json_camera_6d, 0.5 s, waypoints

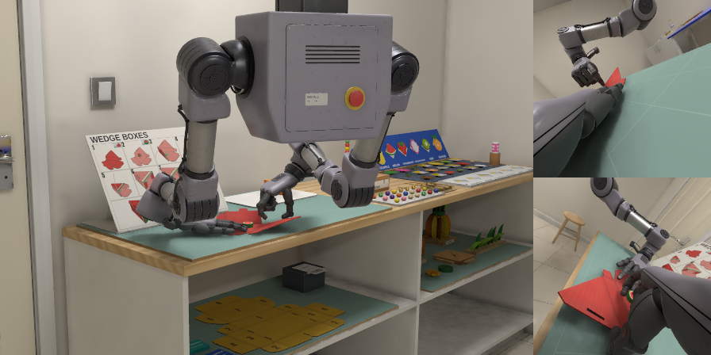R 19 121 2060, -12 99 10, -88 -6 -46, 33, tips 16 13 111, 24 79 112, 5 43 74, -11 40 66, -27 38 59. L -141 207 1993, 38 89 26, -86 44 -26, 29, tips 56 -104 74, 30 -143 97, 5 -153 102, -20 -145 98, -44 -122 85. Base. Camera 1297, 0 -99 -17
{"right": {"position": [0.019, 0.121, 2.060], "rotation": [0.451, 0.144, -0.881, -0.885, -0.057, -0.463], "gripper": 0.033, "thumb": [0.016, 0.013, 0.111], "index": [0.024, 0.079, 0.112], "middle": [0.005, 0.043, 0.074], "ring": [-0.011, 0.040, 0.066], "little": [-0.027, 0.038, 0.059]}, "left": {"position": [-0.141, 0.207, 1.993], "rotation": [0.347, 0.130, -0.929, -0.859, 0.441, -0.259], "gripper": 0.029, "thumb": [0.056, -0.104, 0.074], "index": [0.030, -0.143, 0.097], "middle": [0.005, -0.153, 0.102], "ring": [-0.020, -0.145, 0.098], "little": [-0.044, -0.122, 0.085]}, "base": [0.000, 0.000, 0.000]}

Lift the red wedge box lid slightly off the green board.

{"right": {"position": [0.011, 0.106, 2.058], "rotation": [0.452, 0.144, -0.880, -0.884, -0.062, -0.464], "gripper": 0.030, "thumb": [0.016, 0.015, 0.110], "index": [0.024, 0.079, 0.112], "middle": [0.005, 0.043, 0.074], "ring": [-0.011, 0.040, 0.066], "little": [-0.027, 0.038, 0.059]}, "left": {"position": [-0.144, 0.215, 1.991], "rotation": [0.356, 0.110, -0.928, -0.869, 0.403, -0.286], "gripper": 0.015, "thumb": [0.056, -0.104, 0.074], "index": [0.030, -0.142, 0.098], "middle": [0.005, -0.142, 0.113], "ring": [-0.019, -0.138, 0.104], "little": [-0.044, -0.122, 0.086]}, "base": [0.000, 0.000, 0.000]}
